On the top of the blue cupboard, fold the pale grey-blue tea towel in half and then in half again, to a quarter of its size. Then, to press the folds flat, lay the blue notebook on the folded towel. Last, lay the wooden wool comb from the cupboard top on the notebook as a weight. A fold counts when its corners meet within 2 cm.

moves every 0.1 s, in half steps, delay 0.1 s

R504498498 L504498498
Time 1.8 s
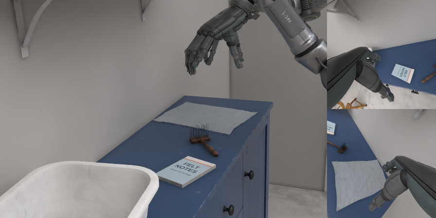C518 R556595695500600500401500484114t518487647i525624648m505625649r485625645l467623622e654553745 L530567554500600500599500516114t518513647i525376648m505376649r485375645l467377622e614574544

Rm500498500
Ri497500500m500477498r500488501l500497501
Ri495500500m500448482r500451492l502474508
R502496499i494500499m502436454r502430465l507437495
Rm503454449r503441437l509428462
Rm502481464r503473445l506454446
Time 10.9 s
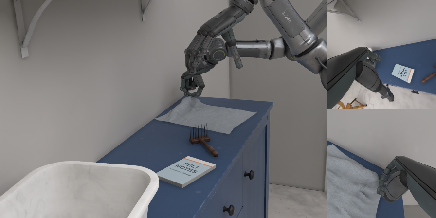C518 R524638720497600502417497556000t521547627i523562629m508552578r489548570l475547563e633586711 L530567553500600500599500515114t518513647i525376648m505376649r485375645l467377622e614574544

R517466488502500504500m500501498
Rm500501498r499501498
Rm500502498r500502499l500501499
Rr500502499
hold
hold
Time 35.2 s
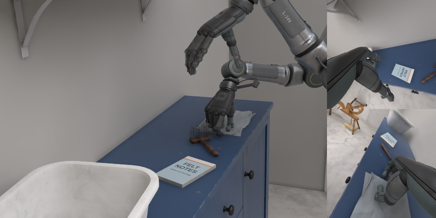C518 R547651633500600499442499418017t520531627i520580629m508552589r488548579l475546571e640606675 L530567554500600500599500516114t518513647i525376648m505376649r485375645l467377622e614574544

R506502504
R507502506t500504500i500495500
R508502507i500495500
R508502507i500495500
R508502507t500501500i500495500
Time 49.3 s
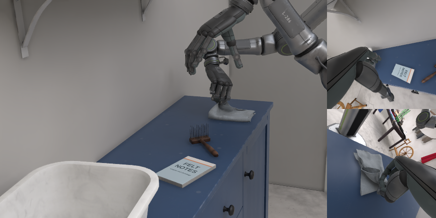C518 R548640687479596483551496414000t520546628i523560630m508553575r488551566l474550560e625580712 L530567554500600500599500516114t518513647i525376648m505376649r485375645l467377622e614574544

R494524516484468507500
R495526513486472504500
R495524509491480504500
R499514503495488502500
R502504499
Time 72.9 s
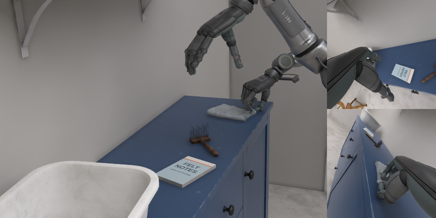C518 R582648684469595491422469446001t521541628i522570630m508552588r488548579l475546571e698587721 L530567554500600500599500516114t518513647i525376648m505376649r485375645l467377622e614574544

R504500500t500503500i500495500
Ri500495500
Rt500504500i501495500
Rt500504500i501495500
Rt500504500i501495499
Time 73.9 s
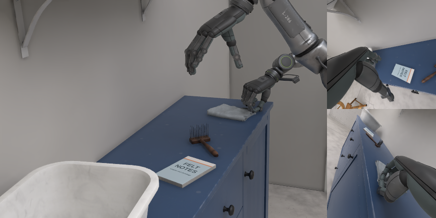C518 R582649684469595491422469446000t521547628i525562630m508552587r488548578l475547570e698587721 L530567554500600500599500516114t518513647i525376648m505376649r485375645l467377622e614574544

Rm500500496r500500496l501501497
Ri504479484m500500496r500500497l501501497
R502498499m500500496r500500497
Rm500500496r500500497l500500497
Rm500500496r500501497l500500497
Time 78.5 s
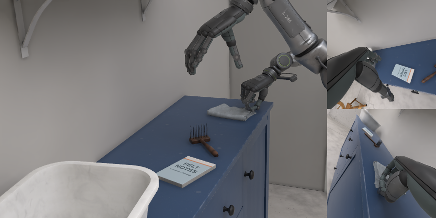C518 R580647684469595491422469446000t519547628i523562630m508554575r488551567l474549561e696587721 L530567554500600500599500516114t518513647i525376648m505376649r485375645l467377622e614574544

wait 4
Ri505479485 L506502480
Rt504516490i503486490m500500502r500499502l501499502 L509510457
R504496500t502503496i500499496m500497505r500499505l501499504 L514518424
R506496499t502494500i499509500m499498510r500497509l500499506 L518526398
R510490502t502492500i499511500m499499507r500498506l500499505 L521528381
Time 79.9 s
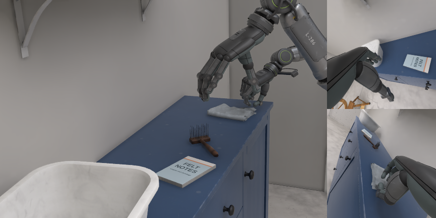C518 R581642685469595491422469446006t521539628i521573630m507551586r488548577l474547569e697583725 L536577518500600500599500515114t518513647i525376648m505376649r485375645l467377622e619583513

R480444494m500501502 L522532368
R482452495i500499499l501499501 L524534369
R489468496m500500501 L523532376
Rl500499501 L522528387
Ri500499500 L517520411
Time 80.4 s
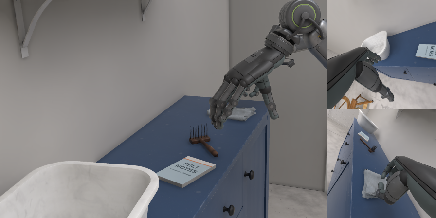C518 R577632684469595491422469445005t521540628i521573630m507552588r488548578l475547570e692578731 L540584490500600500599500515114t518513647i525376648m505376649r485375645l467377622e629585485

L513514435
L508508464
L503504483
hold
hold
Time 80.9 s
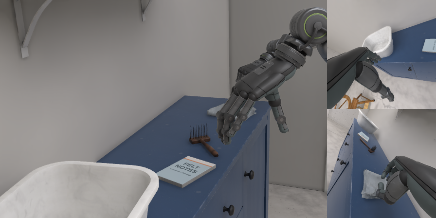C518 R577632684469595491422469446004t521540628i521573630m507552588r488548578l474546571e692578731 L542587479500600500599500515114t518513647i525376648m505376649r485375645l467377622e635583472

L504498498
hold
hold
L504496498
L505496498
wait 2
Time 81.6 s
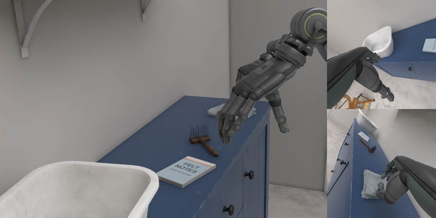C518 R577632684469595491422469446004t521540628i521573630m507552588r488548578l474546571e692578731 L542587479500600500599500516114t518513647i525376648m505376649r485375645l467377622e635583472

hold
R503500503499506498500t500501500i500498500
R503504507498512495500t500504500i501495500
R506510513494522492500i501495500
R507512516492528488500t500504500i501495500
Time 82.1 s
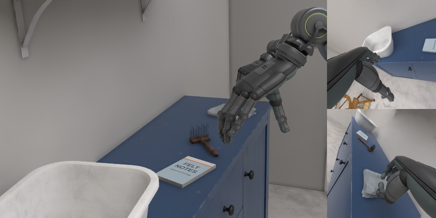C518 R577633686471595491418471451000t521543628i522569630m507552588r488548578l474546571e693578731 L542587479500600500599500516114t518513647i525376648m505376649r485375645l467377622e635583472

R510516522491534484500t500503500i501495500
R509516525493536484500t499503500i500495500
R510518526492538482500t500504500i500495500
R509518525493540484500t500504500
R509518525493538484500t500504500
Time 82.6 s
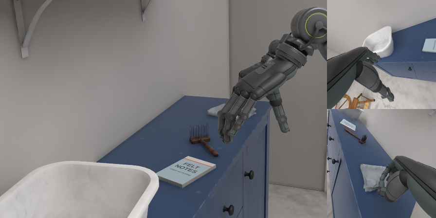C518 R579637690480598491406478474000t521547628i522563631m507552588r488548578l474546571e694579730 L542587479500600500599500516114t518513647i525376648m505376649r485375645l467377622e635583472

R510520522493536484500t500505497i501494496m500500499r500500499l501500499
R508520518493532484500t501502498i501496498m500500496r500500496l501501497
R507524516493530485500t501502498
R506524513494526487500m500500496r500500496l500500497
R504526509495524489500m500500497r500501497l500500497
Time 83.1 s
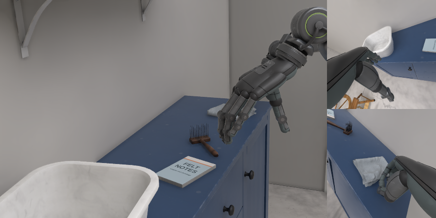C518 R581642695489599489401489500000t521548628i523561630m508552584r488548575l475547568e694581727 L542587479500600500599500516114t518513647i525376648m505376649r485375645l467377622e635583472

R502528505497520493500t500502499l500501498
R503530501497516493500i500498499m500500498
R502528499498512495500
R501526497498510495500t500502499
R501516497
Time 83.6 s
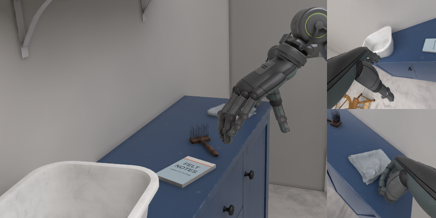C518 R581648696494599487401496513000t521547628i523561630m508552581r488549572l475548566e693586723 L542587479500600500599500516114t518513647i525376648m505376649r485375645l467377622e635583472

R502508499t500501499
hold
Ri500499499
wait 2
R510496493i501499499
R517496488
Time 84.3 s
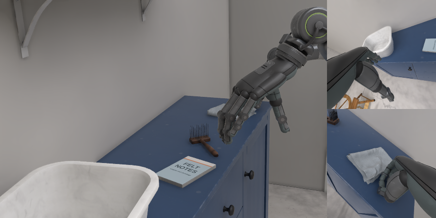C518 R581650696495599486401497515000t520547628i522562630m508552581r488549572l475548566e693588721 L542587479500600500599500516114t518513647i525376648m505376649r485375645l467377622e635583472

R521496484
R518498481t501505497i501494497m500500501
R511496480t502514492i502487491m500501500l500500499
R504498480t504521487i504480486m500501498r500501498l500500498
R503498481t504522487i504480485m500500496r500501497l500501497
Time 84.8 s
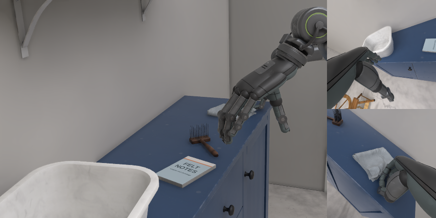C518 R584650692495599487401497515000t520548627i523560629m508552581r488549572l474548565e696589719 L542587479500600500599500516114t518513647i525376648m505376649r485375645l467377622e635583472

R501498482m500500496r499501497
Rm500500497r499501497l500501497 L502498499
Rm500501497r499501497l500501498
Rm500501498
hold
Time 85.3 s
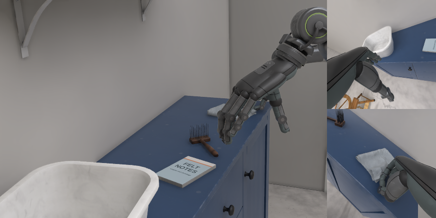C518 R584650690495599487401497515000t520549627i523560629m508553576r488551567l474550561e696591716 L542587479500600500599500516114t518513647i525376648m505376649r485375645l467377622e635583472

hold
R503496507
R507494515
R510490522
R511486524
R509482525
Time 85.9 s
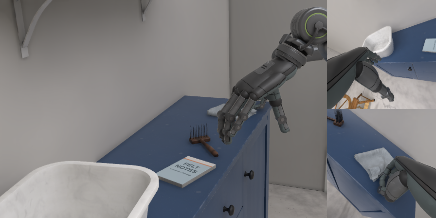C518 R585649693495599487401497515000t520549627i523560629m508553575r488551567l474550561e697588720 L542587479500600500599500516114t518513647i525376648m505376649r485375645l467377622e635583472

R508480523
R505484515
Rt504520487i504482486
Rt503516490i503486489m500501497r500501497l500501498
Rt503511493i503490493
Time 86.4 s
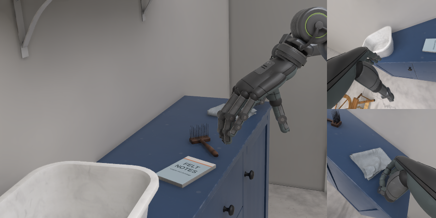C518 R586646696495599486401497515000t520549627i523560629m508553575r488551567l474550561e697584724 L542587479500600500599500516114t518513647i525376648m505376649r485375645l467377622e635583472

Rt502506496i502495496m500501497l500501498
R502494499t501502498i501498498m500501498r500501498l500501499
R501478497t500495505i499506505m500499502r500499502l501499501
R499454494500502500500t498477516i496524516m500500508r500498504l502496505
R489424490500504500500t498467518i495540518m500497515r500497509l502496510
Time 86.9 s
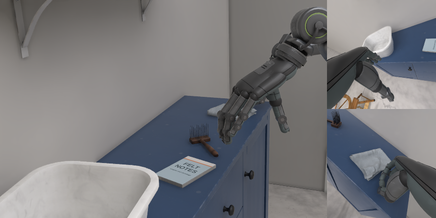C518 R586645696495599486401497515000t520546629i523564632m508554573r488551565l473550559e697583725 L542587479500600500599500516114t518513647i525376648m505376649r485375645l467377622e635583472

R472404486500508500500t498466514m500499509l501497510
R439408486499516503500t499480505m499500507r500499505
R407426489497526503500i499504500m500500504r500500502
R381448490495532504500t500499500m500499504r500500502l501500502
R372462487495536502500i500499500r500500502
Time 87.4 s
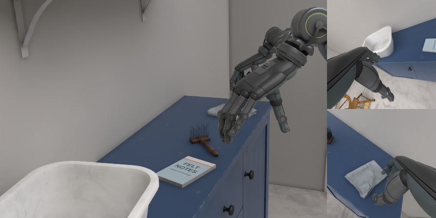C518 R571626693491599486404496529049t518510646i518602648m508552588r488549575l474546570e680581729 L542587479500600500599500516114t518513647i525376648m505376649r485375645l467377622e635583472

R369472478495536502500i500499500r500500502
R372476468496536500500t500501500r500500502
R377480450496534500500i500499500r500500502
R381484435495530498500t499501500
R390490420494526496500i500499500r500499501
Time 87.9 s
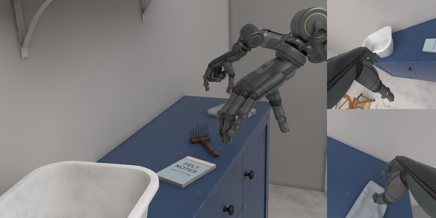C518 R545622687488598484414498551047t518511646i518601648m508552588r488548578l475546571e656591715 L542587479500600500599500516114t518513647i525376648m505376649r485375645l467377622e635583472

R395494409495524494500
R404496398495520494500
R412496393497518493500
R421498387498516495500t501500500
R427498381498514495500
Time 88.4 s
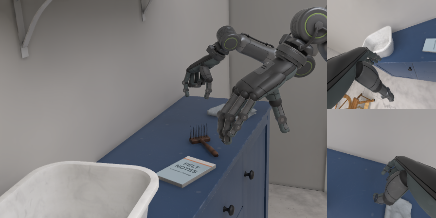C518 R521621664490598481425505565047t517511646i518600648m508552588r488548578l475546571e625598681 L542587479500600500599500516114t518513647i525376648m505376649r485375645l467377622e635583472

R435498376498510495500
R443496372499508494500
R453496370501506493500
R458496368501506493500
R464494367502504495500
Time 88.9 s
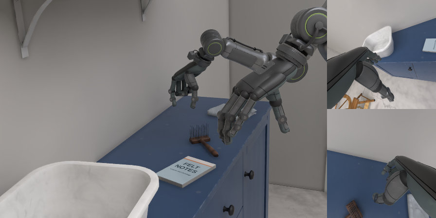C518 R509621637494598481429510570047t518511646i518600648m508552588r488548578l475546571e610593653 L542587479500600500599500516114t518513647i525376648m505376649r485375645l467377622e636583472

R468490365504502494500
R474486365505500496500
R480480362506500495500
R487476363507500497500
R493472363508498499500
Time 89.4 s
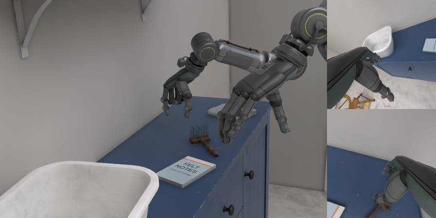C518 R503619607499599485431510571047t518511646i518600648m508552588r488548578l475546571e601583628 L542587479500600500599500516114t518513647i525376648m505376649r485375645l467377622e636583472

R501468366511496500500
R507464365511496500500
R512458365513496499500
R515458368513496499500
R514458375511494500500
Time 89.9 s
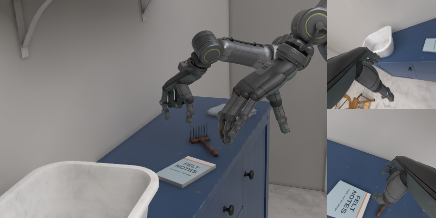C518 R504611577500600494429505570047t518511646i518600648m508552588r488548578l475546571e598570605 L542587479500600500599500516114t518513647i525376648m505376649r485375645l467377622e636583472

R515462386511494500500
R513470411509496500500
R512478438
R506486469
hold
